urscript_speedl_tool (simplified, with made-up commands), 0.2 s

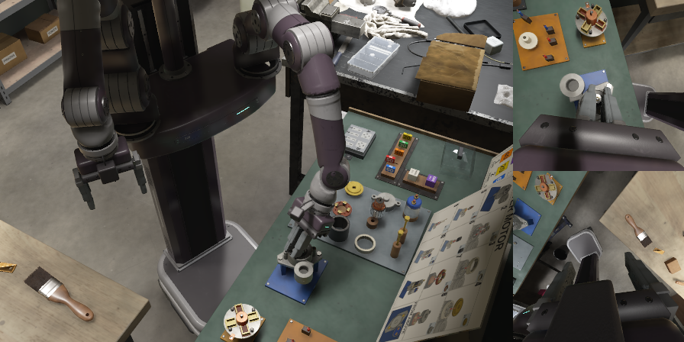R -308 764 666, 0 100 0, -93 0 -37, 94. L 53 1012 693, -40 87 -30, -60 0 80, 15. Base. Camera 1119, -3 73 68, 100 4 0

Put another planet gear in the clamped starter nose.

right: speedl(in_tool([0.000, 0.000, 0.000, 0.00, 0.00, 0.00]), a=5)
right: rq_move(0)
left: speedl(in_tool([0.000, 0.000, 0.000, -0.01, 0.00, 0.00]), a=5)
left: rq_move(175)
set_base([0.000, 0.000, 0.00])
